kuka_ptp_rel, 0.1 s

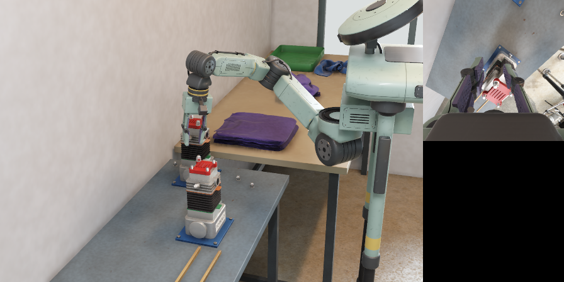R joints 48 114 -66 104 113 -102 124, 673 80 288, 14 0 -99, -87 -49 -12, 36. Torso joints 604. Base. Camera 188 1638 992, 24 -88 -40, -97 -25 -3

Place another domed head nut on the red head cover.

PTP_REL {A1 2.83, A2 -0.71, A3 0.97, A4 0.56, A5 -2.80, A6 1.23, A7 -6.76}
